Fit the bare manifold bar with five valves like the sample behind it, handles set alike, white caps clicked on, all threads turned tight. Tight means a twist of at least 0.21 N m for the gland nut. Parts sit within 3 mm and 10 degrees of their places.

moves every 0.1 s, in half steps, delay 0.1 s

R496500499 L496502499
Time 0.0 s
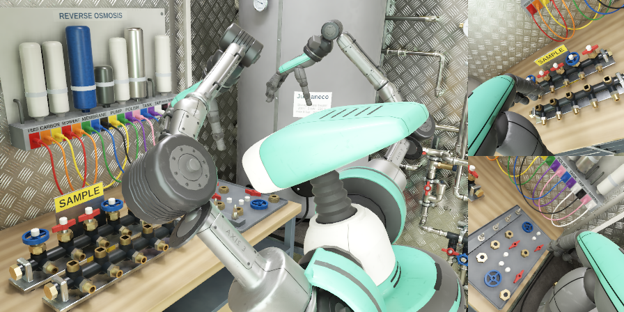C519 R540563556499600500408499540096t515488623i521606624m504606625r487607622l472604602e615574526 L481566462500600500591500459096t515512623i521394624m504394625r487393622l472396602e480554376

R502508487500504500500
R509518469500512500500
R519534445500522500500
R527550425499532499500
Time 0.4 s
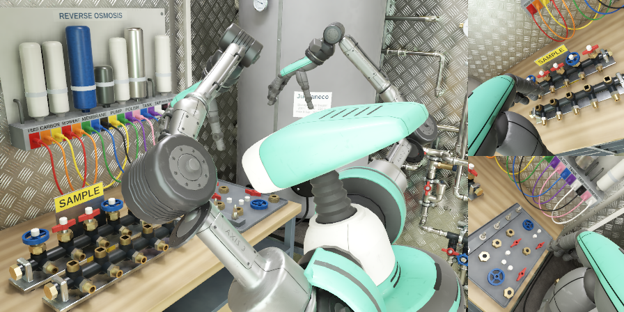C519 R541565552499600500411499545096t515488623i521606624m504606625r487607622l472604602e617576526 L481566462500600500591500459096t515512623i521394624m504394625r487393622l472396602e480554376

R533566411499538499500e560550467
R536578406500540497500e565548450
R533582408499538499500e563544441
R529578418499534499500
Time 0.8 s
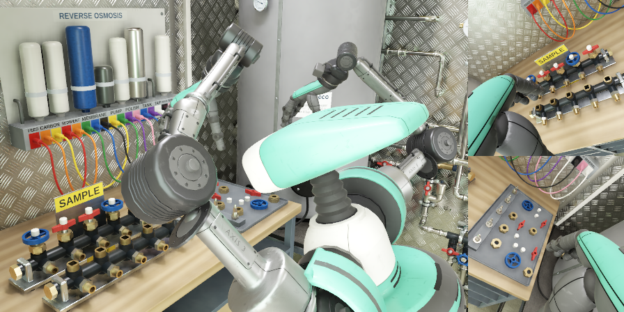C519 R548579535499600501425499567096t515488623i521606624m504606625r487607622l472604602e628585519 L481566461500600500591500459096t515512623i521394624m504394625r487393622l472396602e480554376

R522564437499526499500
R514550455499518499500
R506530472499510499500
hold
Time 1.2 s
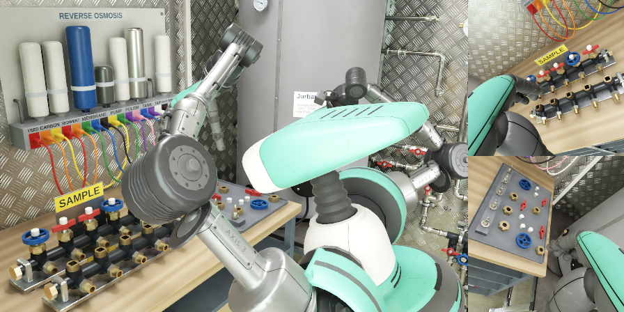C519 R553591523499600500438499578096t515488623i521606624m504606625r487607622l472604602e636592509 L481566461500600500591500459096t515512623i521394624m504394625r487393622l472396602e480554376

hold
hold
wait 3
R494500497
R493500496
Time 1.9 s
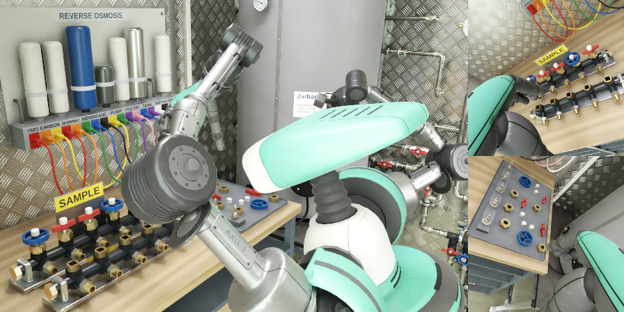C519 R553592522500600500439500579096t515488623i521606624m504606625r487607622l472604602e637592508 L481566461500600500591500459096t515512623i521394624m504394625r487393622l472396602e480554376

hold
hold
hold
R497498500 L499500499
R499492499 L500494497
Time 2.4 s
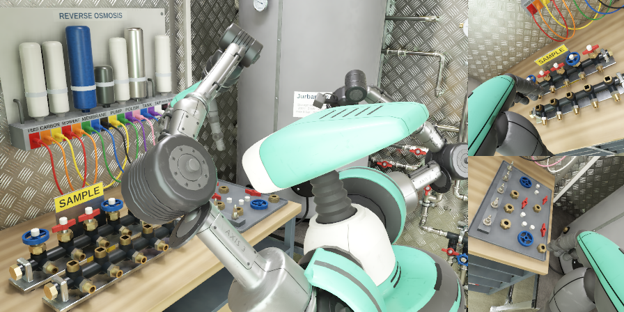C519 R553592522500600500438500579096t515488623i521606624m504606625r487607622l472604602e637592508 L481566461500600500591500459096t515512623i521394624m504394625r487393622l472396602e480554376

R500482497e507490499 L500484497e497492517
R500472497e511476500 L501472496e494484520
R500462497e517460500 L503462497501500501500e497470517
R499458496501500501500e516454502 L501458496e503464514
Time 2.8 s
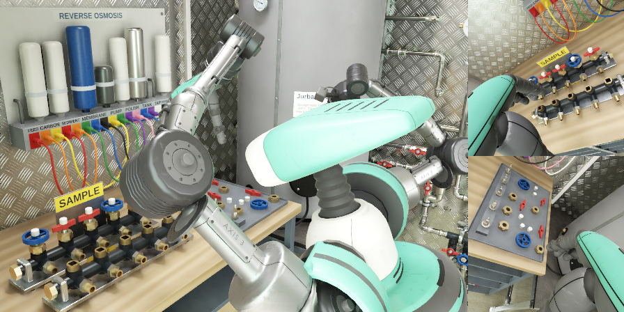C519 R553587522500600500439500579096t515488623i521606624m504606625r487607622l472604602e637588509 L482561461499600500591501459096t515512623i521394624m504394625r487393622l472396602e479553377

R499450496e514448503 L499450499e507458516
R497446497e513444504 L496448499e510458516
R496448499e511444503 L496450499500500500500e513456513
R496456499e513450502 L496460499e511458509
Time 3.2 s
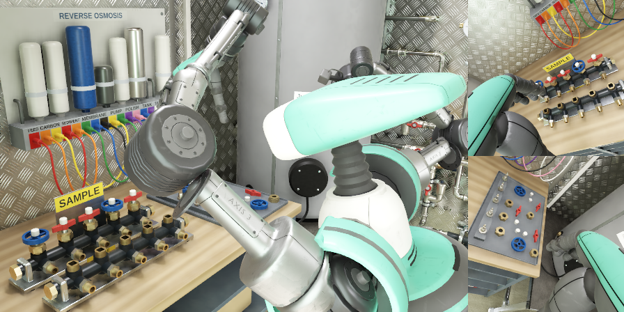C519 R554577521499600501438499579096t515488623i521606624m504606625r487607622l472604602e639576510 L483550461499600501591501460096t515512623i521394624m504394625r487393622l472396602e480545378

R496460499e514454500 L497462500e510458507
R496458499e514452500 L497460500e511458509
R496458499e514452500 L496460499e513458507
R496456499e511452500 L496460499e511458509
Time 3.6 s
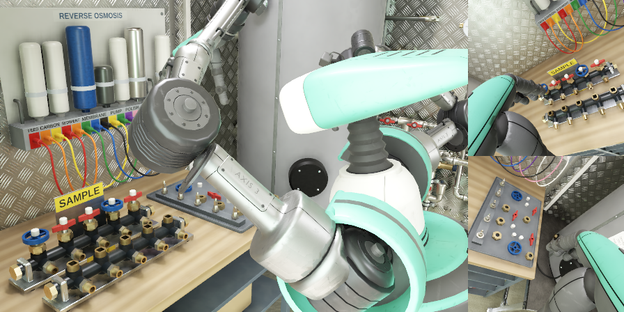C519 R554568522499600501439499579096t515488623i521606624m504606625r487607622l472604602e641565511 L483541461499600501591502459096t515512623i521394624m504394625r487393622l472396602e481537379

R496458499e511454500 L496462499e513458507
R496460499e511456500 L496462499e511460509
R496458499e510456501 L496460499e511460509
R496458499e510454501 L496460499e511460509
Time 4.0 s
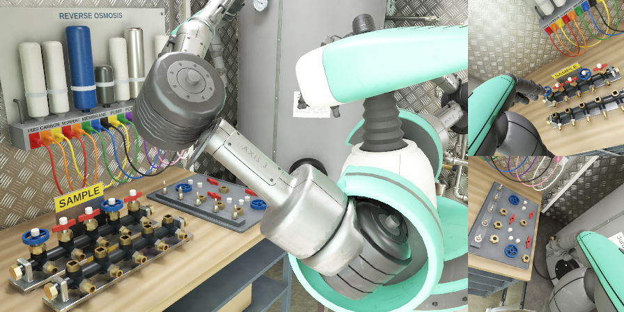C519 R554560521499600501439499579096t515488623i521606624m504606625r487607622l472604602e642554512 L483533461499600501591501460096t515512623i521394624m504394625r487393622l472396602e483529379

R496456499e510452501 L496458499e511458509
R494456497e510450501 L494458500e513456510
R493454499e508448500 L494458500e513456510
R493452499e508450500 L494458500e513456510
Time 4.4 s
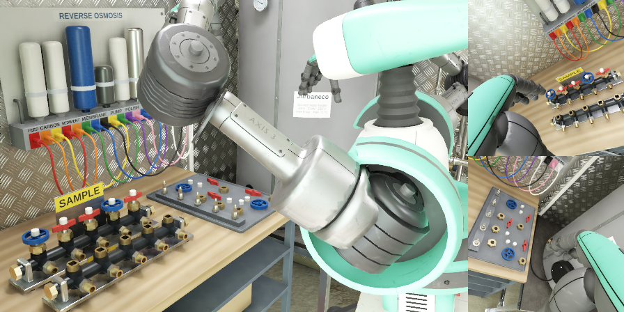C519 R554550522499600501439499579096t515488623i521606624m504606625r487607622l472604602e643543513 L483524461499600501591501460096t515512623i521394624m504394625r487393622l472396602e484522379

R493454499e508452500 L496458499e511458511
R494454500499500499500e508454500 L496456499e511458511
R496458499e508456500 L493460499e510460513
R494458497e508456500 L493460499499500499500e510462513
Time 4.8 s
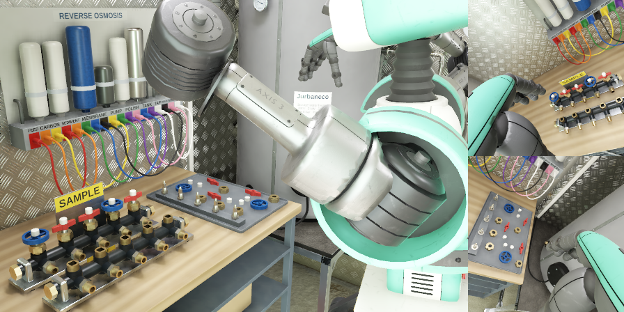C519 R554541522499600500439500579096t515488623i521606624m504606625r487607622l472604602e644531514 L482514461499600501591502460096t515512623i521394624m504394625r487393622l472396602e486514379

R493458499e508456500 L494460500e508462514
R493456499e508454500 L494460500e508462514
R493458499e510454499 L494462500e507464513
R493466499e510458496 L494470500e504468513
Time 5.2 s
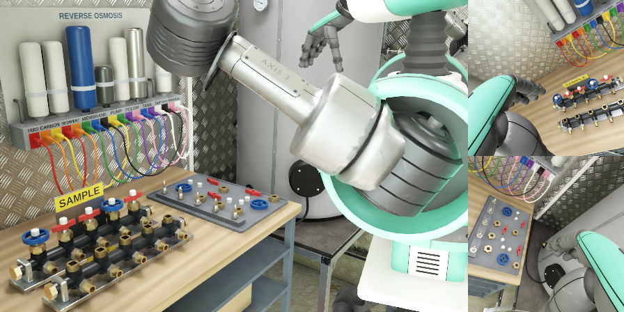C519 R554532522499600500439500579096t515488623i521606624m504606625r487607622l472604602e644521515 L482506461499600500591501460096t515512623i521394624m504394625r487393622l472396602e487507380

R493476499e510470496 L494478500e503480514
R493486499e507486496 L493490499e501492516
Le503500514
hold
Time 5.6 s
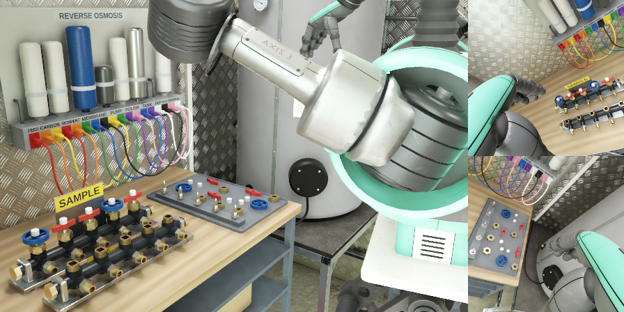C519 R553528522499600500439500579096t515488623i521606624m504606625r487607622l472604602e644514516 L481502461499600500591501460096t515512623i521394624m504394625r487393622l472396602e486503382

hold
hold
hold
B500499499
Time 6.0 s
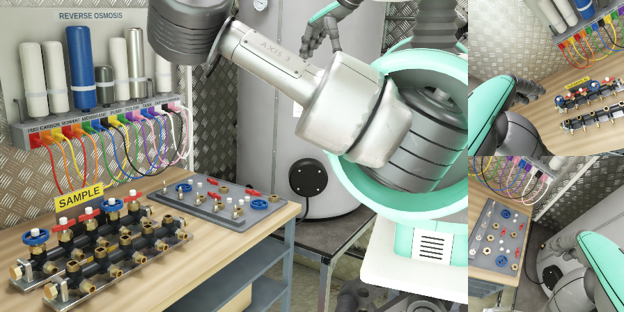C519 R553528522499600500439500579096t515488623i521606624m504606625r487607622l472604602e644514516 L481502461499600500591501460096t515512623i521394624m504394625r487393622l472396602e486503382

B502493494
B505482484
B509470474
R501502516499500499500 B512461464
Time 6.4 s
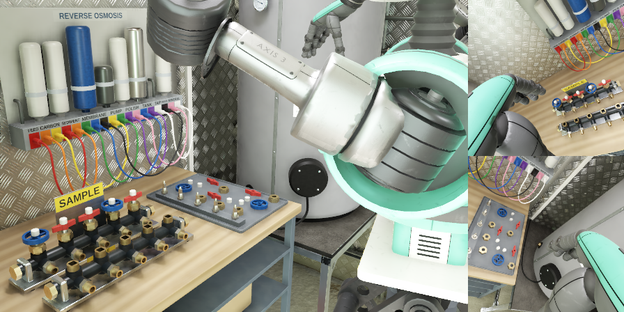C519 R556527525500600501441499581096t515488623i521606624m504606625r487607622l472604602e647514518 L482502466500600501590501457096t515512623i521394624m504394625r487393622l472396602e486503387

L508500523497500500500 B514451456
L510498516 B514442450
B515437446
B516436444
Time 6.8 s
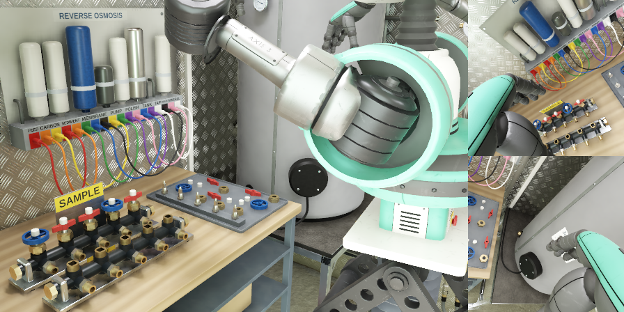C519 R574528550500600500451500587096t515488623i521606624m504606625r487607622l472604602e662515527 L494502501500600500584500446096t515512623i521394624m504394625r487393622l472396602e488503418

B516437444
B515439446
B514443450
B513450456
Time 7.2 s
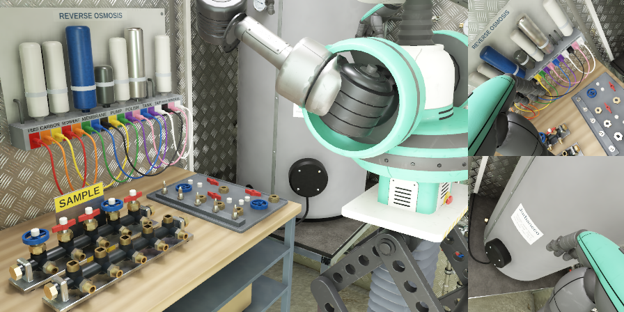C519 R600528575500600500466500594096t515488623i521606624m504606625r487607622l472604602e684515539 L514502539500600500575500434096t515512623i521394624m504394625r487393622l472396602e495503458

B511459463
B509470472
B506481483
hold
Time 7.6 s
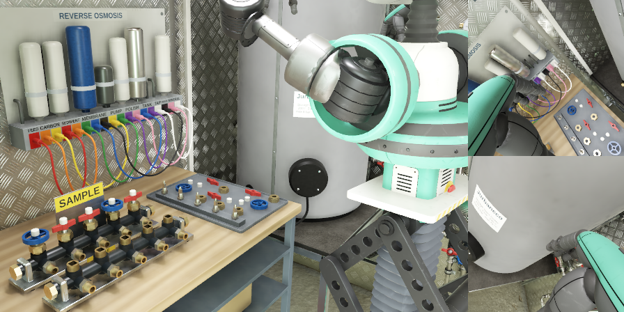C519 R620528588500600499475500597096t515488623i521606624m504606625r487607622l472604602e700515544 L530502561499600500568500427096t515512623i521394624m504394625r487393622l472396602e503503485

hold
hold
L497498494
hold
